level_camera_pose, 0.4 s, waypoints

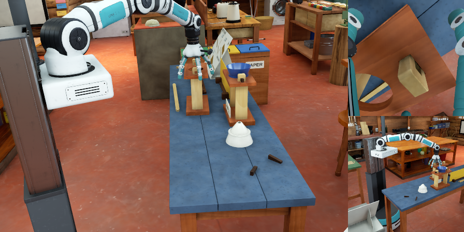R 69 500 1656, 0 100 1, -100 0 4, 158, tips 0 -89 147, 85 -28 147, 52 72 147, -52 72 147, -83 -27 147. Base. Camera 713, -3 40 91, 100 7 0
R517625664500600501400500504158t500500500i500500500m500500500r500500500l500500500 B500500500

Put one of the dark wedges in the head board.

R519611663499600501400499504132t500516500i484505500m490487500r510487500l518506500
